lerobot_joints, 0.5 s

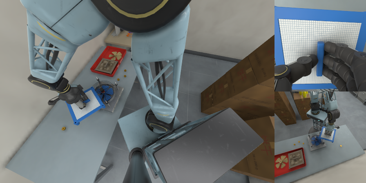R joints -42 10 11 122 -4 46 44, 371 400 239, 3 2 -100, 98 20 3, 8, tips 0 -16 174, 30 15 177, 0 15 178, -30 15 178. Torso joints 490. Camera 0 175 804, 44 -21 -87, -43 -90 0
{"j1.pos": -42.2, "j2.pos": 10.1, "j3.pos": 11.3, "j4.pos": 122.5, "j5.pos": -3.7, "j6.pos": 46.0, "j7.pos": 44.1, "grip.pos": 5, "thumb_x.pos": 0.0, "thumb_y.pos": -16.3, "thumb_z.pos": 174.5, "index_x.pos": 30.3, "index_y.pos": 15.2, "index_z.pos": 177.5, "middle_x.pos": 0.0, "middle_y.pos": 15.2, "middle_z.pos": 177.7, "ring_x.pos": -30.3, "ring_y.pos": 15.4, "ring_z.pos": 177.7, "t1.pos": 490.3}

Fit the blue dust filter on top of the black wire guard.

{"j1.pos": -28.2, "j2.pos": 9.5, "j3.pos": 9.4, "j4.pos": 123.4, "j5.pos": -2.3, "j6.pos": 45.5, "j7.pos": 1.2, "grip.pos": 0, "thumb_x.pos": 0.0, "thumb_y.pos": 2.4, "thumb_z.pos": 166.2, "index_x.pos": 30.3, "index_y.pos": 5.5, "index_z.pos": 174.1, "middle_x.pos": 0.0, "middle_y.pos": 4.7, "middle_z.pos": 174.3, "ring_x.pos": -30.3, "ring_y.pos": 5.4, "ring_z.pos": 174.1, "t1.pos": 490.4}
